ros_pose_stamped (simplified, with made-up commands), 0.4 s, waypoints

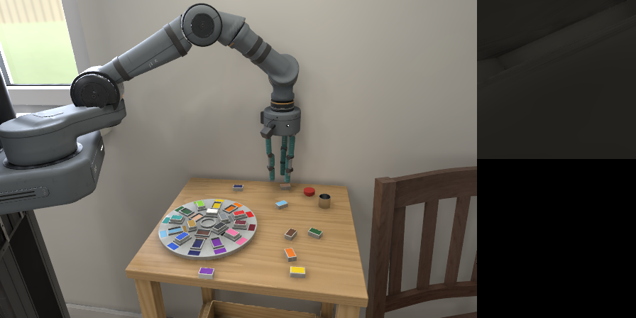R 636 69 55, -1 1 -100, 100 -10 -1, 36. Base. Camera 307 -753 500, 22 89 -41, 97 -26 -4
pose: {position: {x: 0.6357, y: 0.0687, z: 0.0546}, orientation: {x: -0.740, y: -0.673, z: -0.001, w: 0.007}}
gripper: {position: 0.0364}
base: {forward: 0.0000, left: 0.0000, turn_left: 0.000}

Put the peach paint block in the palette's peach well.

pose: {position: {x: 0.6500, y: 0.0741, z: 0.0406}, orientation: {x: -0.716, y: -0.698, z: -0.008, w: 0.006}}
base: {forward: 0.0000, left: -0.0001, turn_left: 0.000}
